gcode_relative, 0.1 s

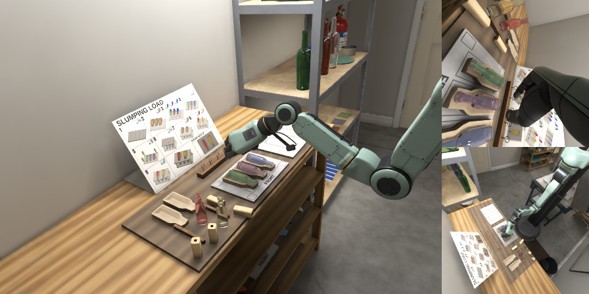R 702 -53 100, 56 -39 -73, 57 82 0, 21, tips 19 28 149, 20 85 150, 8 52 89, -14 49 79. Base. Camera 219 786 697, 47 -73 -50, -86 -49 -10

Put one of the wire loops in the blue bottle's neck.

G91 G1 X10.8 Y-13.4 Z2.6 A0.4 B0.5 C-6.6 S21.1
